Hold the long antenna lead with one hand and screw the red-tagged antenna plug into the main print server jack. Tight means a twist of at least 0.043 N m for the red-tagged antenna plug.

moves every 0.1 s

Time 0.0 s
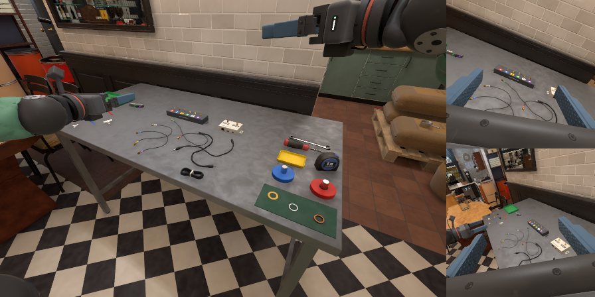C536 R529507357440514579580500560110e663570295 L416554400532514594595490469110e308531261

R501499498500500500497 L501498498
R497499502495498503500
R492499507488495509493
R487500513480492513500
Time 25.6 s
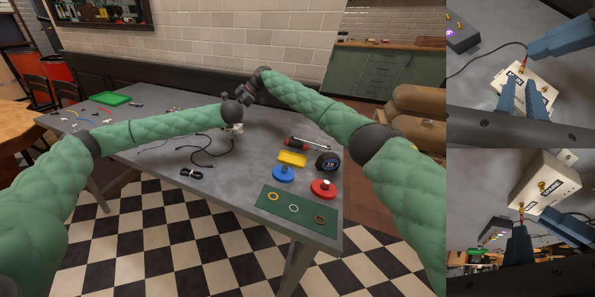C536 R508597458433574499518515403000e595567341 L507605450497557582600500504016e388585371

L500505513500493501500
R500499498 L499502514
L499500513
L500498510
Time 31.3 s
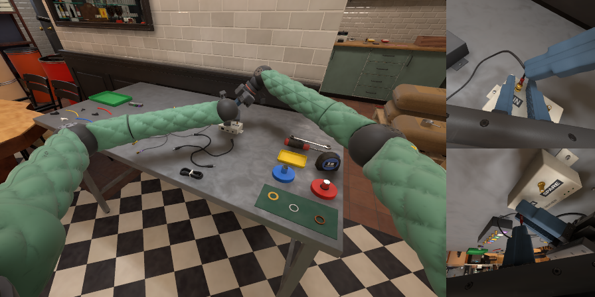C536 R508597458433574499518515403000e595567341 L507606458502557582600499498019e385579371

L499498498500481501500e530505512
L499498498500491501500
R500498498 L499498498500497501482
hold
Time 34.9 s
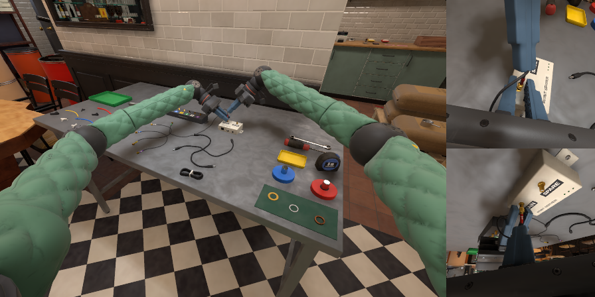C536 R508597457433574499518515403000e596567341 L508607457576557469462500407019e390582372

hold
L501498499500497500500
L501498499500486500500
L500498500500474500500
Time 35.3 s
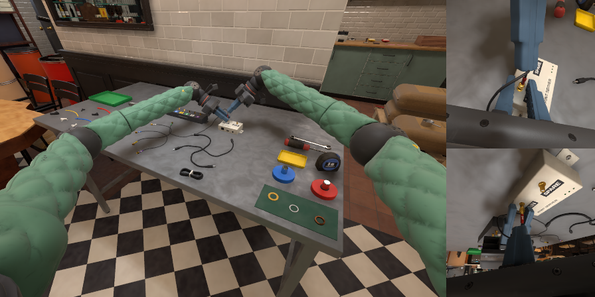C536 R508597457433574499518515403000e596566341 L508607457579557480475500403019e386583370

L500497500500467501500
R500499498 L500497500500462501500
L501497500501466500500
R501499499 L501497499501472499500
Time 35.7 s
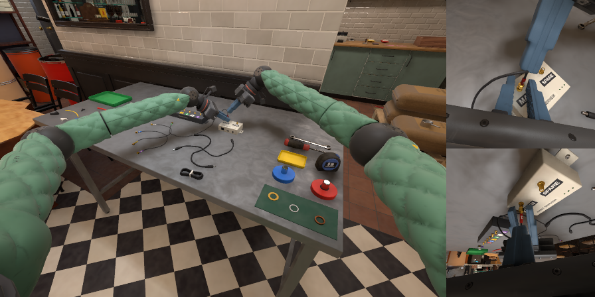C536 R508597457433574499518515403000e596567341 L508607458579558521525500403019e371578363

L501498499501476499500
L501498499500477500500
R501499498 L500498499500477500500
L500498499500477500500e506501504
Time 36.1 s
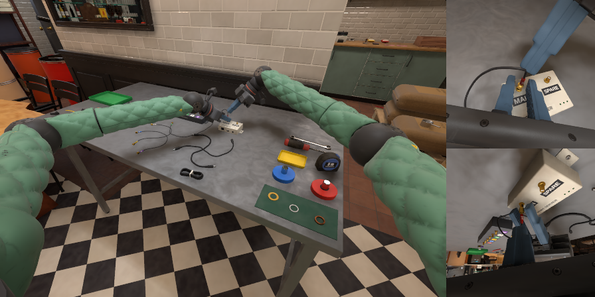C536 R508597458433574499518515403000e596567341 L508607458567557546557500418019e366571361

R501498498 L500499499500477500500
L501499499500476500500
L501498500500471500500
L500498500500466501500
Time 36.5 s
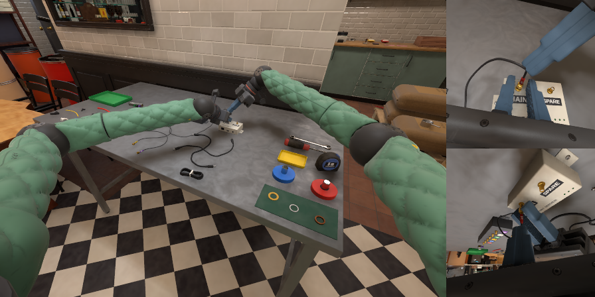C536 R508597458433574499518515403000e596567341 L508607458544558569584500446019e370575363

L500498500501461501500e538515520
L499498500501457500500
L500497498501461500500
L500498498500471501500
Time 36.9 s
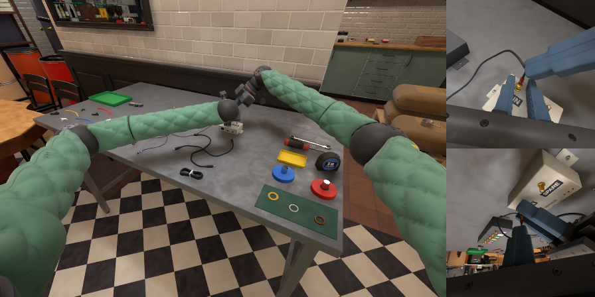C536 R508597457433574499518515403000e595567341 L507606458501557582600499499019e386581371

L499498498500482501500
L499498498500492500500
R499499498 L500498498500498500482
hold
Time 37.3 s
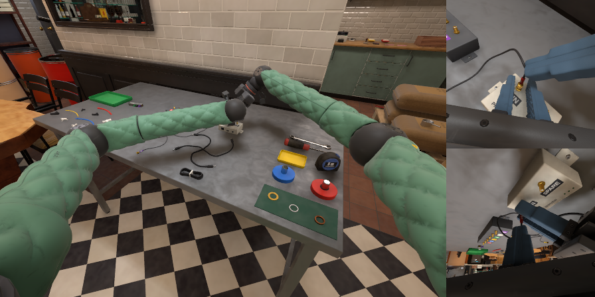C536 R508597457433574499518515403000e595567341 L507606458492557582599499510019e392582373

L501499499
R502498499
hold
hold
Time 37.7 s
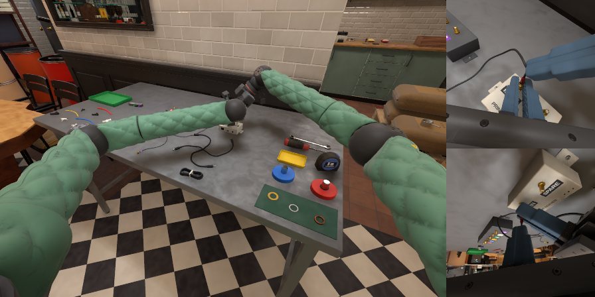C536 R508597458433574499518515403000e595567341 L507606458492557582599500511008e392582373

R500499498 L502499499500506500500
L502499500500516500500
L502499500499526501500e471495488
L502499500500533501500
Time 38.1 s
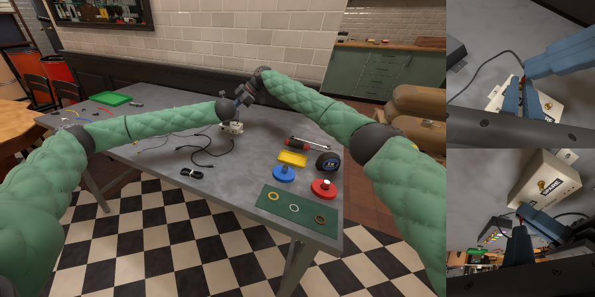C536 R508597458433574499518515403000e596567342 L508606459515558580598499482008e384580370

R501499499 L502500499500537501500
L502500499500538501500e470486485
L502500498500535501500
L502500498501529501500
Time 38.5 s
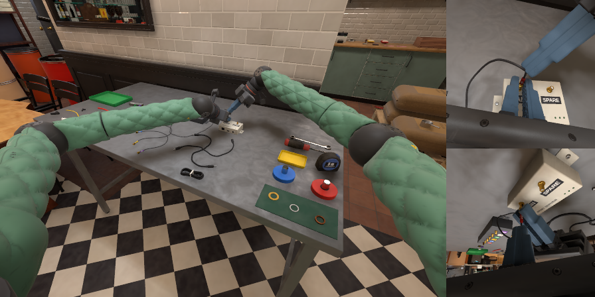C536 R509597458433574499518515403000e596567342 L508606458554558561575499434008e370574363

R502498499 L503500498501525501500
R502498498 L503500498501524501500
L503500499501523501500
L502500499501521501500
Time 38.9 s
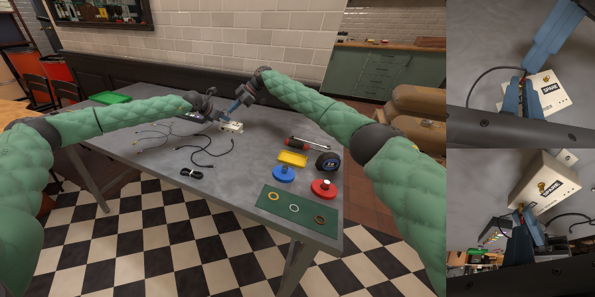C536 R509597458433574499518515403000e596567341 L508606458572558538547500412008e366570361

L502499499501521500500e513525505
L503499499501525500500e523545507
L503499498501529500500
L503499498501532499500
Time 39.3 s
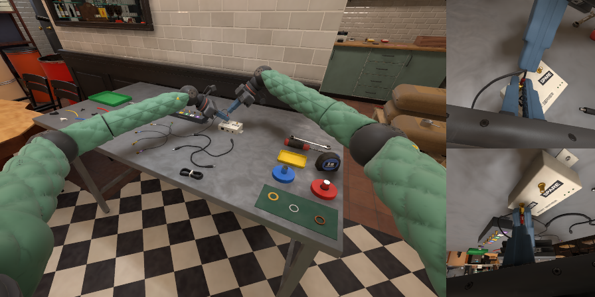C536 R508597457433574499518515403000e596567341 L508606457581558506509499400008e372582363

L503499498501535499500
R501498498 L502499498501533499500
L502499498501526499500
L502499499501515499511
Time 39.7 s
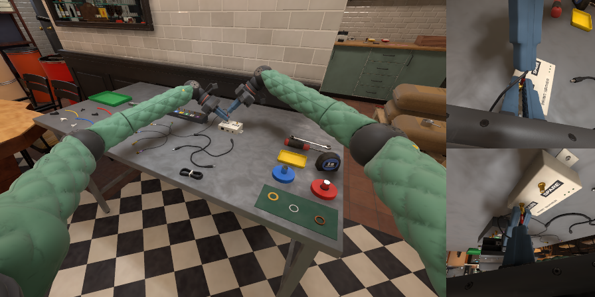C536 R508597457433574499518515403000e595567341 L508606456577557471466499406008e388585370

L501499499501507500500
R500499498
L501498499501500500500
L501498499501495500500
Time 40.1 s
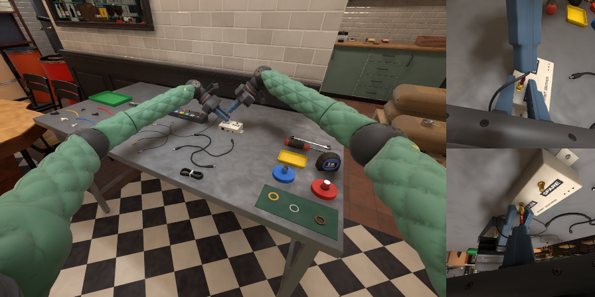C536 R508597457433574499518515403000e596567341 L508606457576558470463500407019e391585371

R501498499 L501499499500484500500
L500499499500472500500
L499498500501463500500
L500497501501460500500e465486484
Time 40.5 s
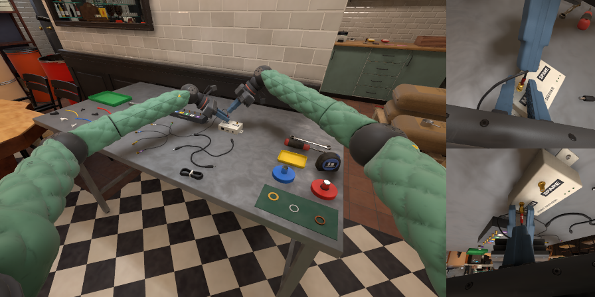C536 R508597457433574499518515403000e596567341 L508607457581558505506500400019e377585365

L501497500500466500500
R502499499 L501496500500473499500
R502499499 L500498500501476500500
L500498499501477500500e497482501
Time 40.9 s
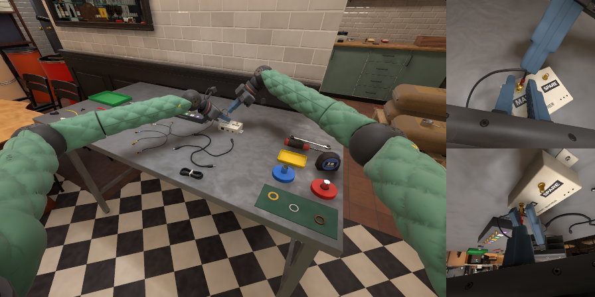C536 R508597458433574499518515403000e596567341 L508607458573558537546500411019e367575361

L500497499500477500500
R500498498 L500498499500478500500e505495504
L501499499500478500500
L501499499500476500500
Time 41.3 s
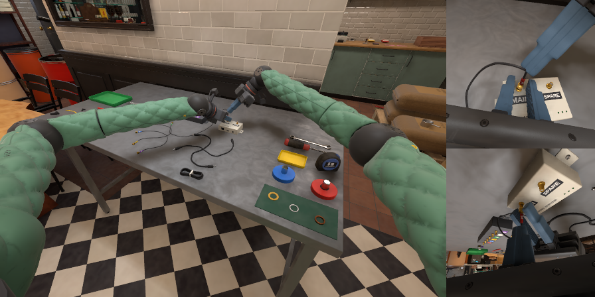C536 R508597458433574499518515403000e596567341 L508607458556558559572500431019e367571362

L501499499500470500500
L499498500500465500500e530516516
L500498500500461500500
L499497499501456501500
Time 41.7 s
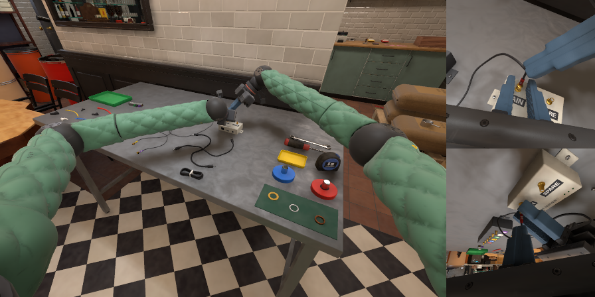C536 R508597458433574499518515403000e596567341 L508606459519557580597499477019e377577367

L500498498501463501500
L500498498500474501500e538506516
L498498499500485501500
R499498498
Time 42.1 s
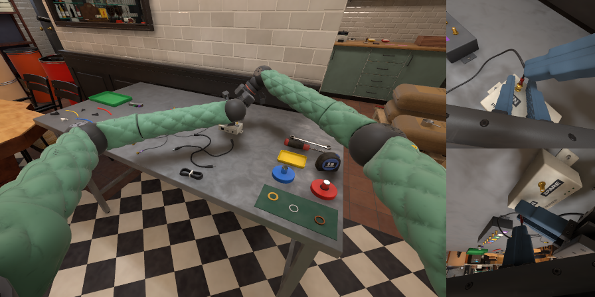C536 R508597457433574499518515403000e595567341 L507606458492557582599500510019e391580373

L500499498
hold
hold
R502499498
L501498499
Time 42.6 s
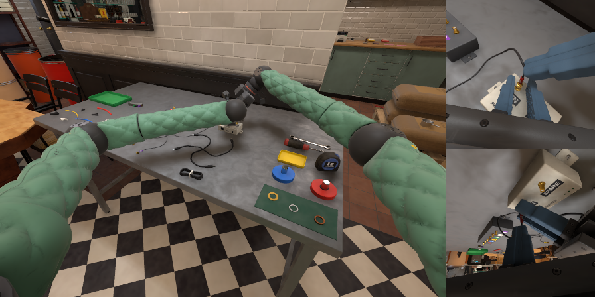C536 R508597457433574499518515403000e595567341 L507607458491557582599500510019e392580373

R502499498
R501499498
hold
hold
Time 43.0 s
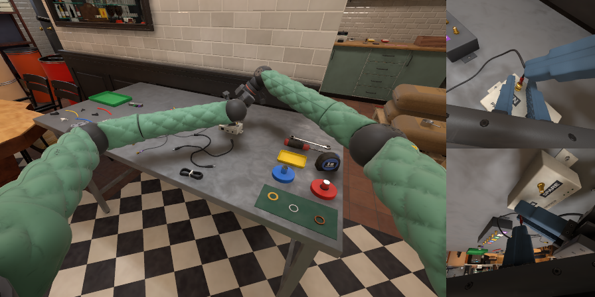C536 R508597457433574499518515403000e595567341 L507606458491557582599500511019e392580373

hold
hold
hold
L501498498500500500482
hold
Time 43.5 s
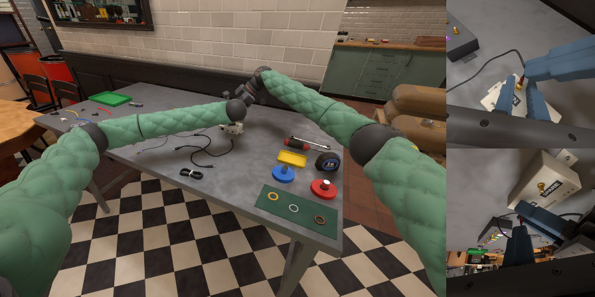C536 R508597457433574499518515403000e595567341 L507606458491557582599500511019e392580373

hold
hold
hold
hold
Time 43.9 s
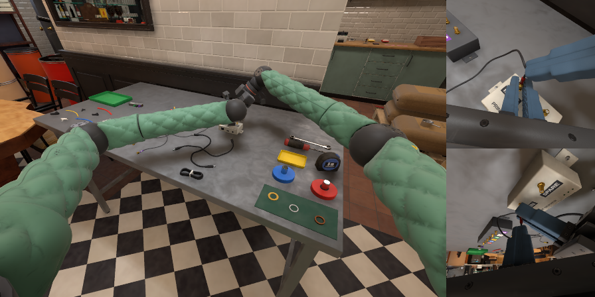C536 R508597457433574499518515403000e596567341 L507606458491557582599500511008e392580373

L502498499500504500500
L502498500500514500500
R500499498 L501499500500524500500
L501499500500532500500
